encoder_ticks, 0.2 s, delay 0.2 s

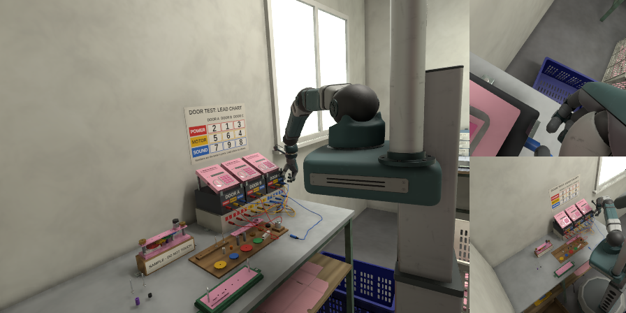R joints 51 78 49 49 61, 498 -492 123, 26 51 -82, -28 -77 -57, 10, tips 17 29 107, 18 65 108, 6 43 74. Torso joints 806. Camera -76 733 527, 58 -79 -18, -81 -57 -10
2634,2937,2608,2600,2739,10,17,29,107,18,65,108,6,43,74,806

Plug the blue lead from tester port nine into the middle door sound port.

2664,2789,2880,2437,2736,10,17,28,107,17,65,108,6,43,74,806
